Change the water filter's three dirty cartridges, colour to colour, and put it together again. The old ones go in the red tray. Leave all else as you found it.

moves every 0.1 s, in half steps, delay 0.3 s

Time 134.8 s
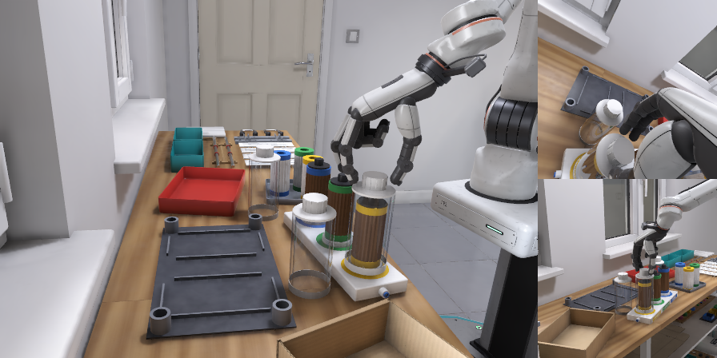C519 R550562443500600498403500526056t521528676i534605678m509606678r486557594l470555585e652462512

R502502502502604498500
R502502502502604496500
R502502500502604496500
R502502500500604496500
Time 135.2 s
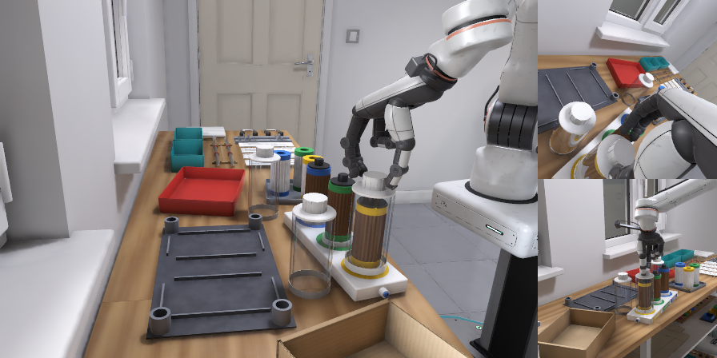C519 R550562443498600499449500586056t521528676i534605678m509606678r486557594l470555585e638464496

R502502502500604496500
R502502502500594496500
R502502502500578496500
R502500502498550496500
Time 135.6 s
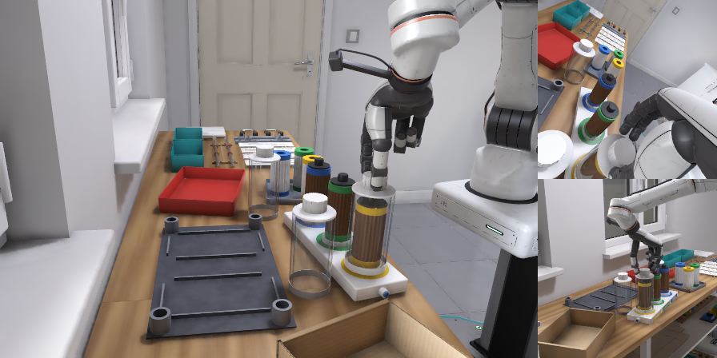C519 R550562443498600500524501597056t521528676i534605678m509606678r486557594l470555585e622472482

R502500502498520498500
hold
hold
R500498502
